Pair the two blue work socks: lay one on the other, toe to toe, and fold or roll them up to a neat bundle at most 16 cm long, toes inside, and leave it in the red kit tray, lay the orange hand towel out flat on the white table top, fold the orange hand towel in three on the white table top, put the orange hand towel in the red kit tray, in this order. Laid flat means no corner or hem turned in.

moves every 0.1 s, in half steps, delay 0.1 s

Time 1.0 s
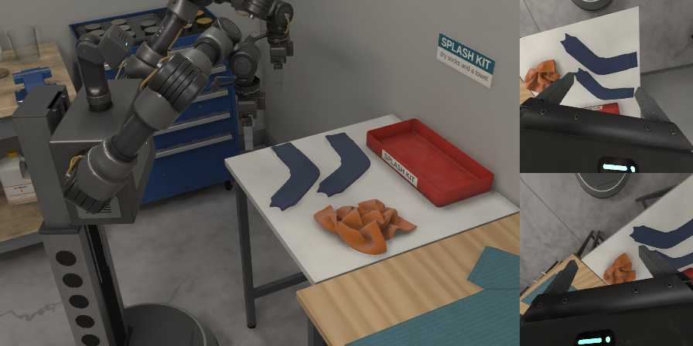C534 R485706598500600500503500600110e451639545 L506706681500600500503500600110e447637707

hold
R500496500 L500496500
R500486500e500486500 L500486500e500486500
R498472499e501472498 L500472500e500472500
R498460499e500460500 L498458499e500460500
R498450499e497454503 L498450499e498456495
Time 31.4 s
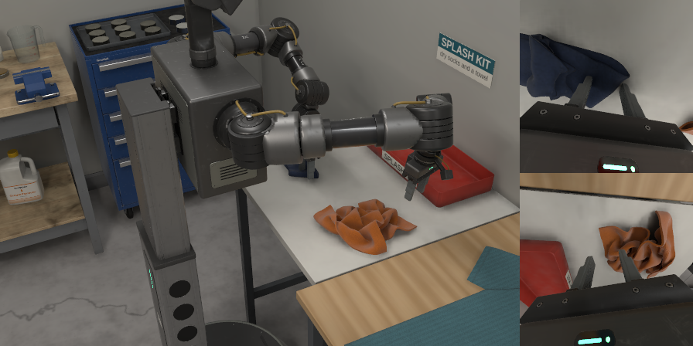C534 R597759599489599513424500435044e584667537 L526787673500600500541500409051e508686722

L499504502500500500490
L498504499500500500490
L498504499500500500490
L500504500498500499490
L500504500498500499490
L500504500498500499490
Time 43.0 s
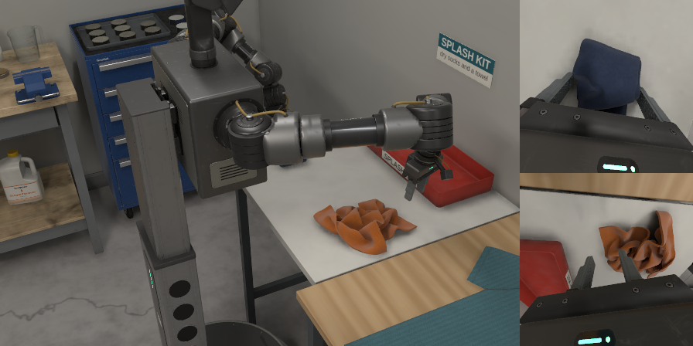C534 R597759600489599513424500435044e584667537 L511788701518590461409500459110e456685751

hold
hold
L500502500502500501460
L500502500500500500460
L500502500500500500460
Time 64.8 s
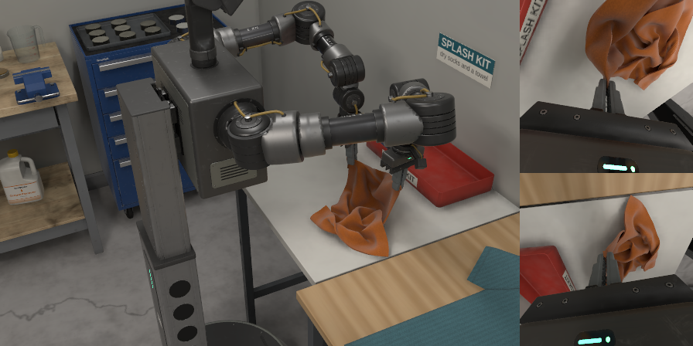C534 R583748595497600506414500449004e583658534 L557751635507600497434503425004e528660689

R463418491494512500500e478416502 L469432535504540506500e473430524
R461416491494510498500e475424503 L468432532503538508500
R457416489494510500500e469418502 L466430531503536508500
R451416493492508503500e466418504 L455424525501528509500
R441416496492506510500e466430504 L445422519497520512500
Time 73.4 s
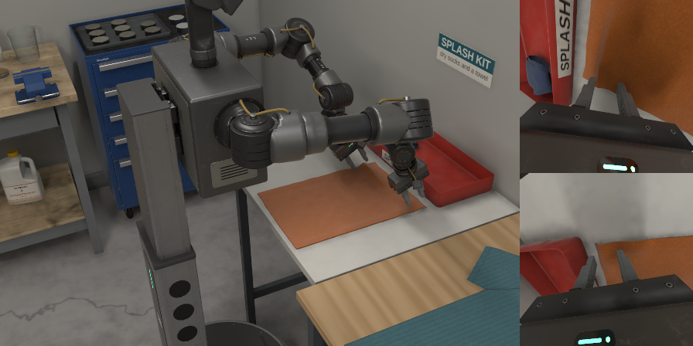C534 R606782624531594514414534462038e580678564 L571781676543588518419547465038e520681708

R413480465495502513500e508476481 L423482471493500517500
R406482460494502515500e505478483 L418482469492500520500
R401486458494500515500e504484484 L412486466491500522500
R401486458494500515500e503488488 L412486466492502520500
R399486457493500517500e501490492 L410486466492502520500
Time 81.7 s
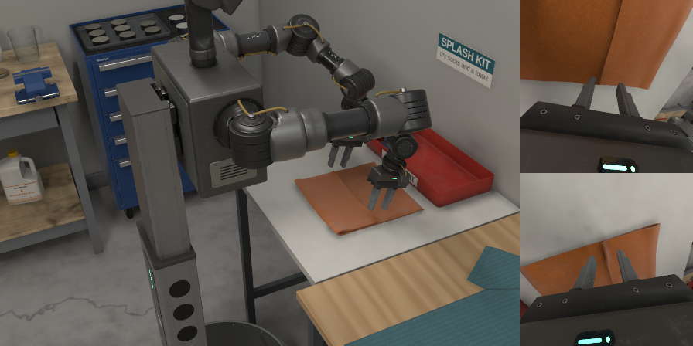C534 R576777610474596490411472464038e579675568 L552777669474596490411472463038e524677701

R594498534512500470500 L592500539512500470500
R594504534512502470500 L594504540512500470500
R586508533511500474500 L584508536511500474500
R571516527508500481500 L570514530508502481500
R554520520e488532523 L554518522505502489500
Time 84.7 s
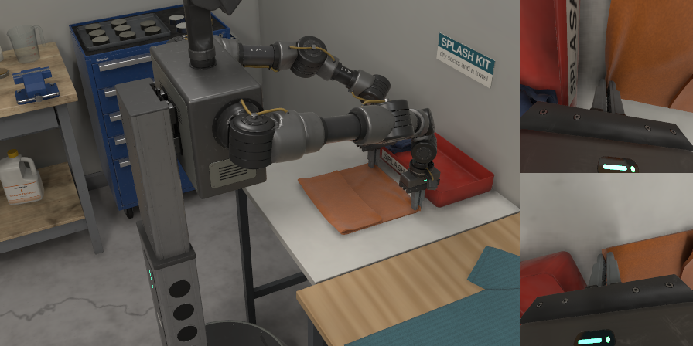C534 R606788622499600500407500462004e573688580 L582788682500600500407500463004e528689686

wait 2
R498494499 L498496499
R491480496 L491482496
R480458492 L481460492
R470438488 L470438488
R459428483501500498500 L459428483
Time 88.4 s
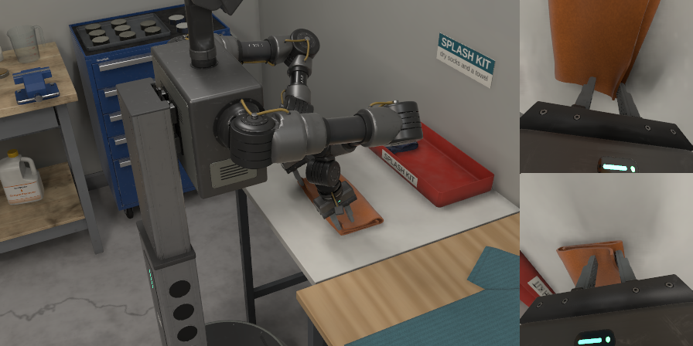C534 R550784600532594513413534465038e577686573 L527784659532594512413534465038e523688700

R498496499498498499500 L498496499500498500500
R496488498496494498500 L496488498498494499500
R493478497495486496500e495474524 L493478497494486498500e509478493
R489468495493478495500e488454540 L489468495489478495500e511456483
R491466496492472493500e485450543 L491466496487470495500e516450483
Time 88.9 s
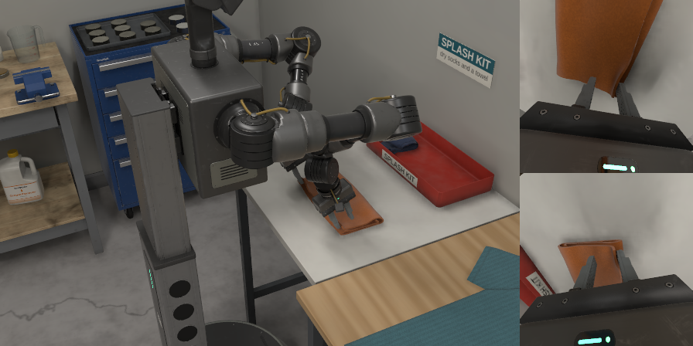C534 R549781600532594513416535458038e576684576 L526781658532594512416534458038e524686699

R494472498490468492500e487464532 L494472498486466497500e507464492
R499482502490466494500 L501484498486466497500e500484504
R506492502490466494500 L506494500485466494500e497494512
R511498505490466492500 L510498502483466493500
R511500505490466492500 L510498502485464494500
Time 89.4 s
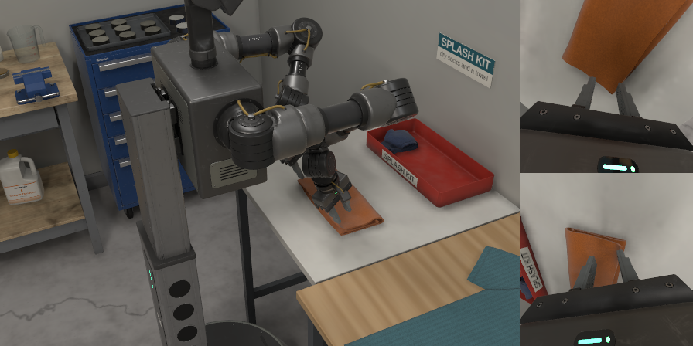C534 R548776600534593515432535435038e574676582 L525776658533594510432531434038e525678698

R509500506489464491500 L510498502485464494500
R509498506490466492500 L511498500485466494500
R509498506490466492500 L510500502485466494500
R509498506490466492500 L510500502483464493500
R509500506490466492500 L510500502483464493500
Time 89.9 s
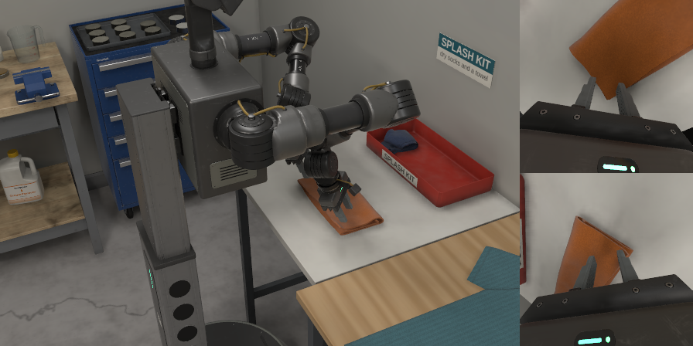C534 R551776601536592517461531413038e574676580 L528776658536593507461522410038e523679702

R509500504490466492500 L510500502485464494500
R509500504490466494500 L510500502485466494500
R509498504490464494500e507492483 L510498502485466494500
R509498506490464492500e506492490 L510498502485466494500
R509498506490466492500e508502481 L510498502485466494500
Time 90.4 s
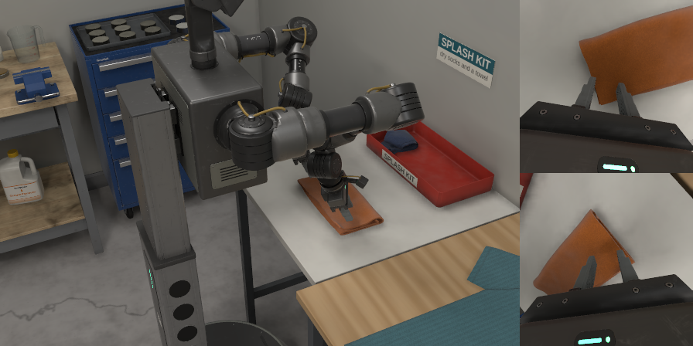C534 R553776603536591520493524403038e576676576 L531776659539592506493510401038e522680705

R509500506490466492500e511512472 L509498504485464494500
R509502504490466492500e509512473 L510500502484464496500
R509500504490466492500e509506478 L512500503485466494500
R509498506490468494500 L510500502485468494500
R507498505491472494500 L507500503487472495500
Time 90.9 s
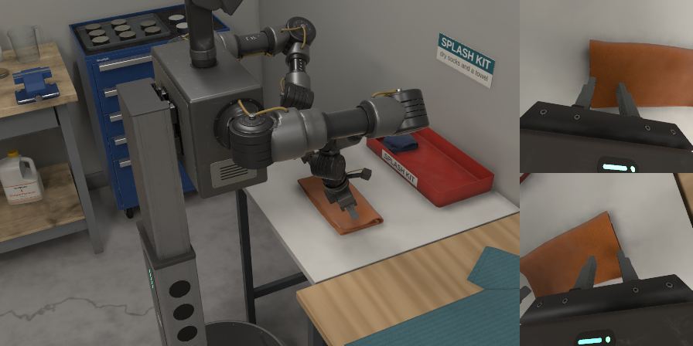C534 R556776604536590523521516404038e578677571 L534775660541591507521497402038e521680706

R506498502495480496500 L506498502491480496500
R502500501497488497500 L502498501494488498500
hold
hold
L500500500
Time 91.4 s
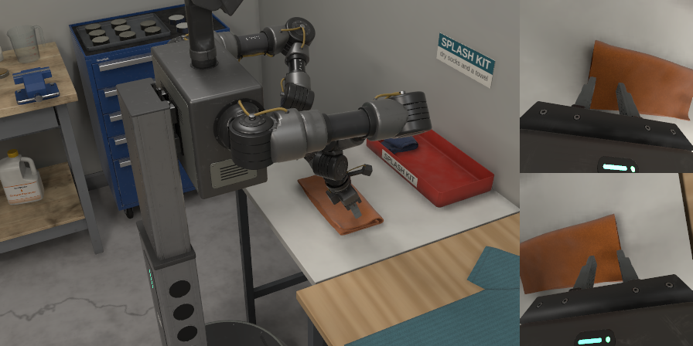C534 R557775605536590524537510408038e579677568 L535775660543590507537489408038e520681707

hold
R500500500500500500529 L501500498500500500529
hold
L500500500
hold
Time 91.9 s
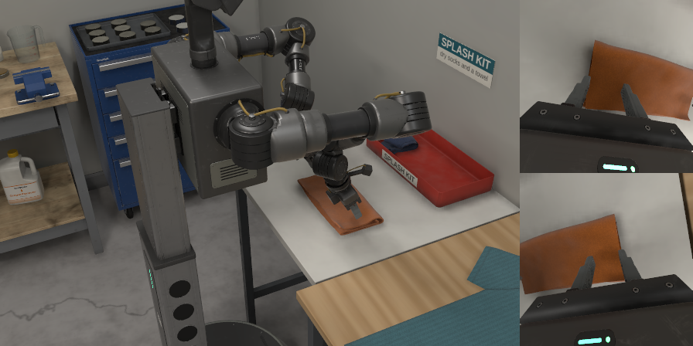C534 R557775605536590524537510408051e579677568 L535775660543590507537489408064e520681707

hold
hold
R500502500 L500502500
R501510503 L501508503
R505518504 L503518503
R504526506 L503528503
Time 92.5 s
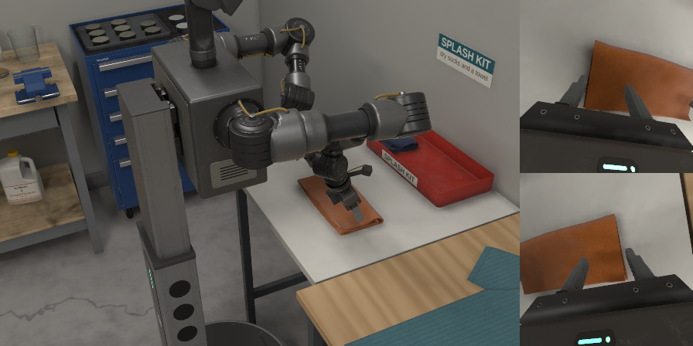C534 R557776605536590524537510408067e579678568 L535776660543590507537489408067e520682707

R505532504 L501532503500498500500e493526501
R501534503e502546475 L499534502e495526502
R500532500e502554468 L500532500
R501526498 L500526500
R500518500 L500518500
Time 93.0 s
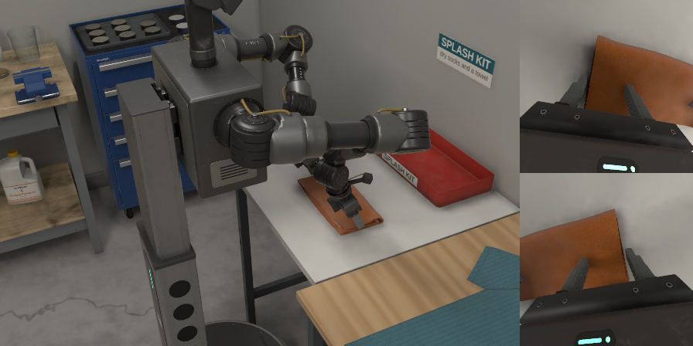C534 R558784606536590524537510408067e580688563 L535784661543590507537489408067e518689709

R499508502 L499510502
hold
hold
hold
R498502506500498500490 L503500493502500501490
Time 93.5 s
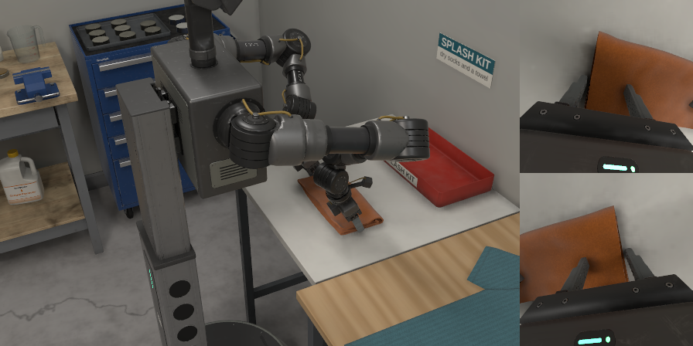C534 R558786606536590524537510408067e579691562 L535786661543590507537489408067e517691710

R495502513500498500490 L505500487502500501490
R492500519500500500490 L508500481500500500490
R492500520500500500490 L508502480500500500490
R492500520500500500490 L508502480500500500490
R493502517500500500490 L507500483500500500490
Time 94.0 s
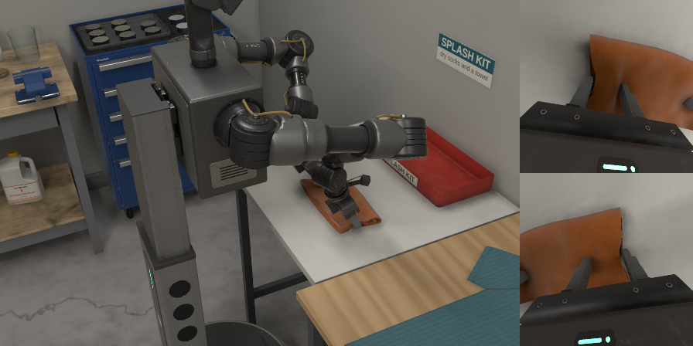C534 R556786609536590525537511408053e578691565 L537786657543590507537489408047e519691706

R496502509500500500490 L504500491500500500490
R498502504500500500490 L502502496500500500490
R500502500498500499490 L500502500500500500490
R500502500497500501490 L499502502502500501490
R501502498499500502490 L499502502502500501490
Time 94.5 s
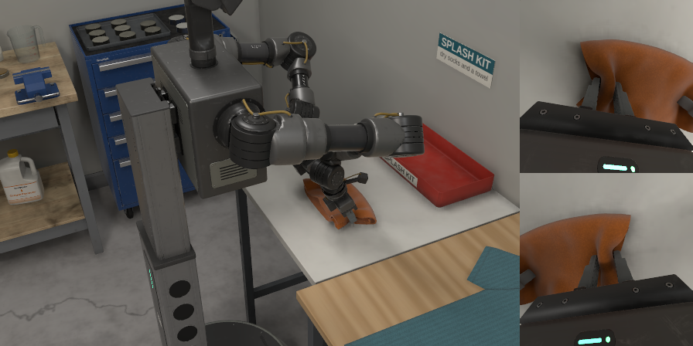C534 R555786611536590525537511408028e577692568 L538786655543590507537489408025e521692703

R501502498500500500490 L501502503500500500491
R502502496500500500490 L501502503500500500492
R503502499498500499491 L498502504501500503493
R503502497498500499492 L498502504501500503494
R503502497498500499493 L501504503502500501494
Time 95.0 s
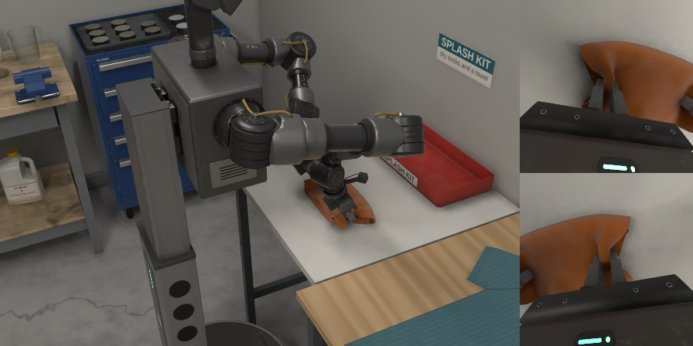C534 R555786612535590525537511408015e578691567 L538786655543590507537489408012e521691703

R502502496498500499493 L501504503502500501494
R505496498 L502496505502500501494
R511486500 L506486507
R518468503 L515468510
R526448506 L524448514
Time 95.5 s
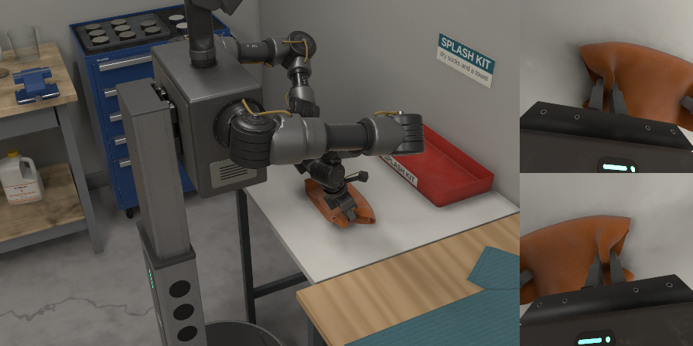C534 R555786612535590525538511408013e578690568 L538785655543590507537489408012e521690703

R539434511499500497500 L536434519503498499500
R553430519 L549432524
R569436526498500495500e509434482 L565436531505498498500e496432516
R584442532498500495500e508442480 L582442538507498499500e493438517
R595448537497500492500e506452481 L591448541507498499500e491448511
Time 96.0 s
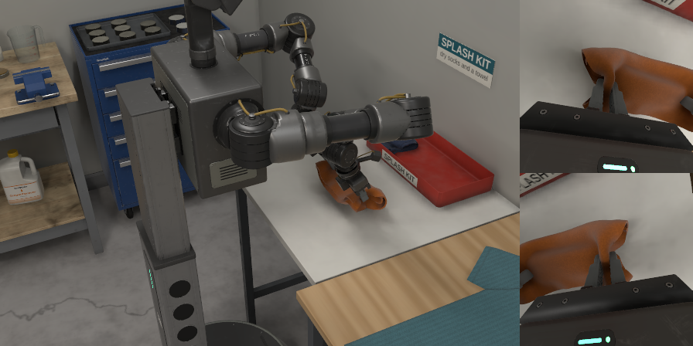C534 R567770616537590525538510408013e581676564 L549770659544590508537490408012e521676707

R601450539497500492500e502458484 L597450544508498497500
R603454540499500493500 L600454545508498497500
R603464540499500493500 L600466545506498496500
R607480539499500493500 L602480546506498496500
R608492542499500493500 L603492548506498496500
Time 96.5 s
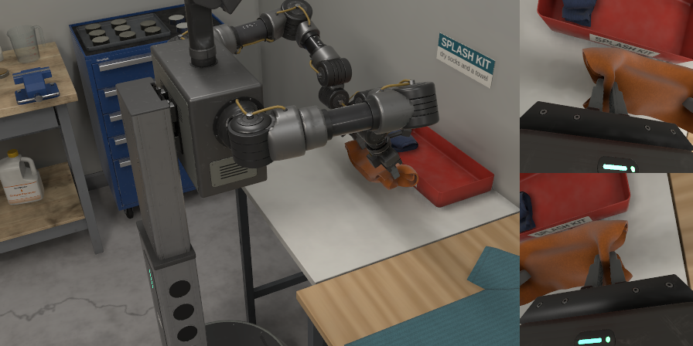C534 R591759627541588523539506408013e581667561 L573759670545588513538494408012e519666709

R610502543499500493500 L605502549508498497500
R610506543499500493500 L605506549508498497500
R611506541499500493500e486518550 L605506549506498496500
R611506541499500493500 L605506549506498496500
R605510540499500493500 L598510546506498496500
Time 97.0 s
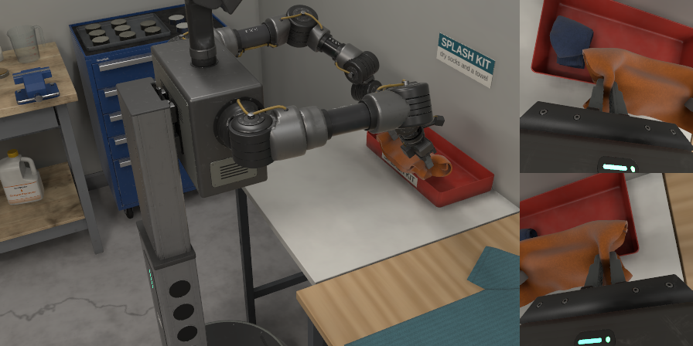C534 R619759638545587522540503408013e579671569 L600759681547587517539497408012e524671701

R590520532499500493500 L586520539506498496500
R566538523 L563538530
R539556511498500495500 L537556520505500498500
R518566503 L513566512
R505566498 L500568504
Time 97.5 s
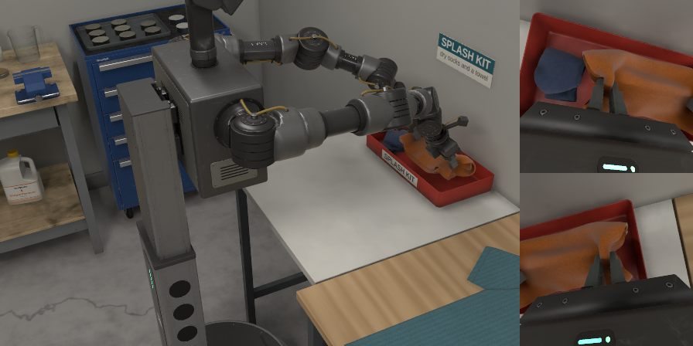C534 R638767647547585522540501409013e571684585 L620767689548585520540499408012e530683685

R498558495 L495560502
R493550491 L491550501
R493540491 L489538500
R495528491 L491526501
R498514495 L495514502
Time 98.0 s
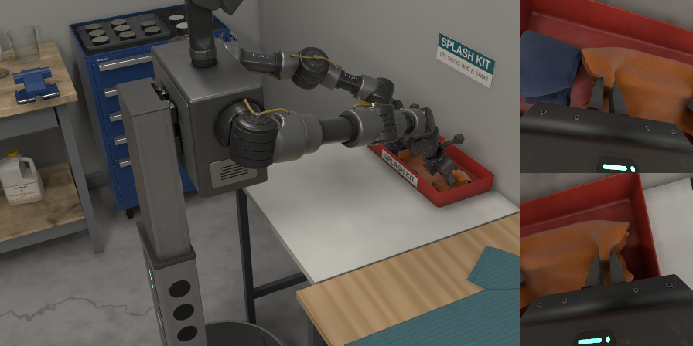C534 R637782646548585522540500409013e566696589 L619782688549585520539499408012e529695679

L496506505
hold
R503500497
hold
hold
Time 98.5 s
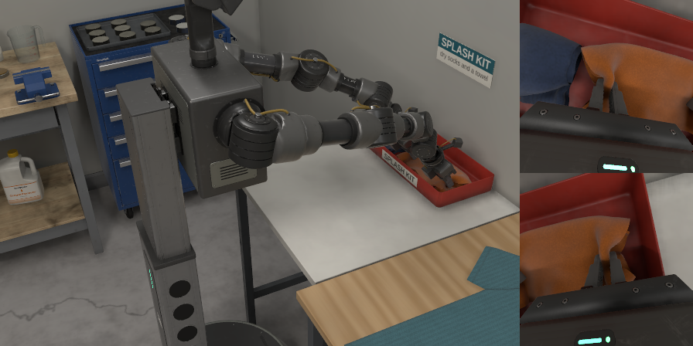C534 R637784646548585522540500409013e565698590 L618784688549585520539499408012e529697679

R502498496500502500521 L498500504502498501523
hold
hold
R501500498
hold
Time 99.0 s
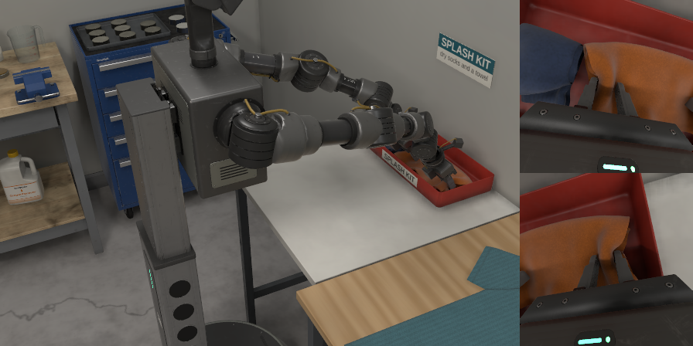C534 R637784645548585521540501408034e565698589 L618784689548585521540500408034e529697679

R501500498 L498498504
R502498494 L497498507
R505498487 L495498513
R507496483 L494496515
R508494480 L492494519
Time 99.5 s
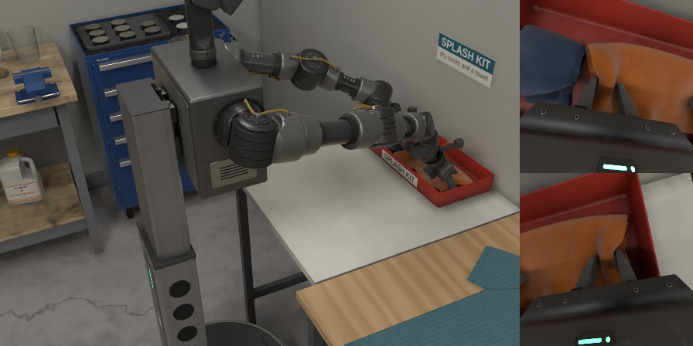C534 R637784644548585521540500408034e566697588 L617784690548585521540500408035e528696680

R506490481 L489490517
R501480481 L486480514500500500497
R493466486 L484466507500500500490
R482450486 L477450497500500500490
R473436487 L472436489500500500505
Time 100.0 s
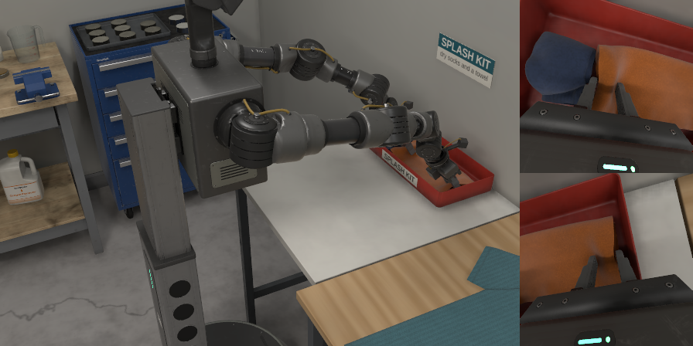C534 R638780640548585521540500408034e572691580 L614779694548585522540500408032e527691689

R462426482 L461426484500500500510
R451420478 L451420478
R441424470497500503500 L438424477497500503500
R434432460495500507500 L425434478495500507500
R426448448495500513500 L411450481495500513500
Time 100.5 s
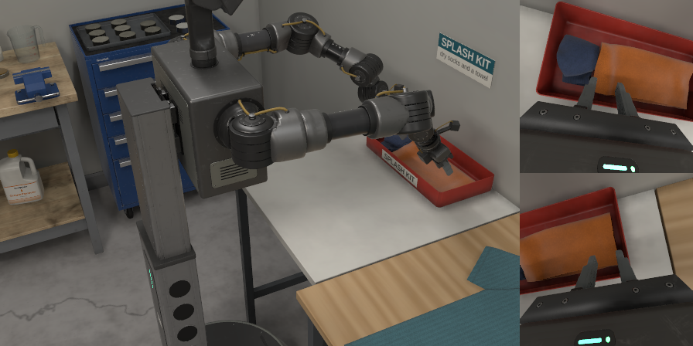C534 R629763635549585521540500408034e580674567 L605763690549585522540500408035e523674704

R418462441493500517500 L401462479493500517500
R414472435492500519500 L394470480492500520500
R413476432492500520500 L394474480492500520500
R414476435490500520500 L393476482492500520500e473464530
R421478440491500518500 L401478484492500519500
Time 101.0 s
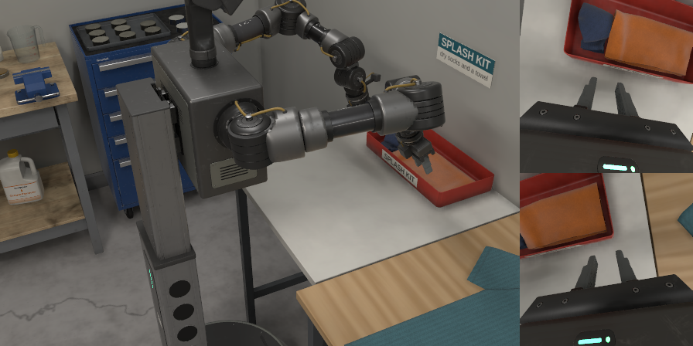C534 R607751619537591517540501408034e583663552 L578750684537591516540500408035e515664715

R437482453492500514500 L423484488494500515500
R457490467495500511500 L449490492495500511500e491480505
R480496485497500507500 L476496495e499484497
L492500499e502492494
hold
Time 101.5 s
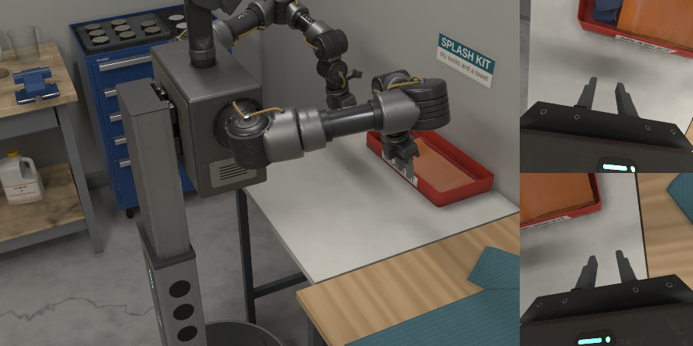C534 R593746609528595512540500408034e583658545 L561746682528595512540500408035e510657719

L500500500499500502500
hold
hold
hold
hold
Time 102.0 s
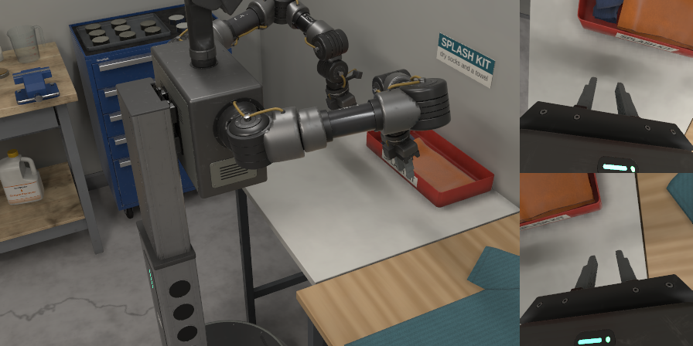C534 R593747609527596512540500408034e583658545 L561746682527596512540500408035e510657719

hold
hold
hold
hold
hold
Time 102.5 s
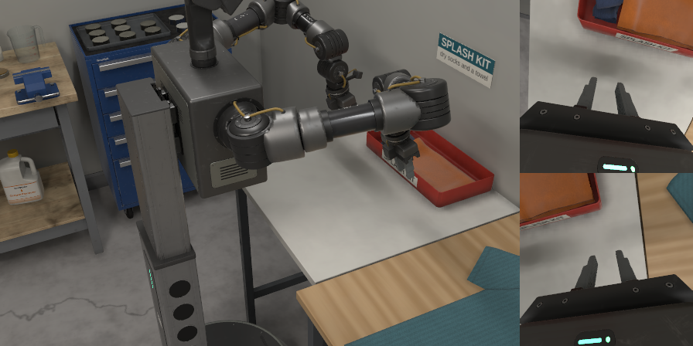C534 R593747609527596512540500408034e583658545 L561747681527596512540500408035e510657719

hold
hold
hold
hold
hold
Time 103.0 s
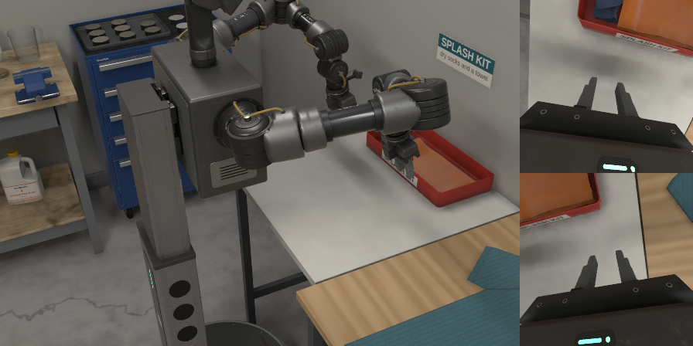C534 R593747609527596512540500408034e583658545 L561747681527596512540500408035e510657719

done
